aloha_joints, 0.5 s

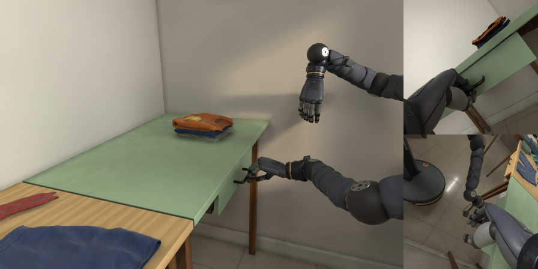R joints 84 55 -61 97 103 -101 -42, 484 -277 919, -2 -31 -95, 5 95 -31, 24, tips 15 27 125, 20 66 126, 4 67 126, -13 67 121, -27 69 109. L joints 59 -6 -89 61 -23 -67 97, 678 -127 713, 69 -1 -73, -73 2 -69, 0, tips 16 -41 122, 21 -51 125, 4 -44 122, -12 -50 122, -27 -53 109. Torso joints 516. Base. Camera 455 823 1201, 38 -87 -31, -92 -39 -4
[1.026, -0.105, -1.547, 1.070, -0.409, -1.176, 1.697, 0.00, 0.016, -0.041, 0.122, 0.021, -0.051, 0.125, 0.004, -0.044, 0.122, -0.012, -0.050, 0.122, -0.027, -0.053, 0.109, 1.469, 0.964, -1.057, 1.695, 1.803, -1.766, -0.727, 0.25, 0.015, 0.027, 0.125, 0.020, 0.066, 0.126, 0.004, 0.067, 0.126, -0.013, 0.067, 0.121, -0.027, 0.069, 0.109, 0.516, 0.000, 0.000, 0.000]

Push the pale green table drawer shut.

[1.026, -0.069, -1.567, 1.178, -0.394, -1.247, 1.685, 0.03, 0.016, -0.034, 0.123, 0.021, -0.058, 0.126, 0.001, -0.058, 0.127, -0.012, -0.054, 0.122, -0.029, -0.061, 0.111, 1.469, 0.966, -1.057, 1.700, 1.803, -1.765, -0.724, 0.25, 0.015, 0.028, 0.125, 0.020, 0.066, 0.126, 0.004, 0.067, 0.126, -0.013, 0.067, 0.121, -0.027, 0.068, 0.109, 0.517, 0.000, 0.000, 0.000]
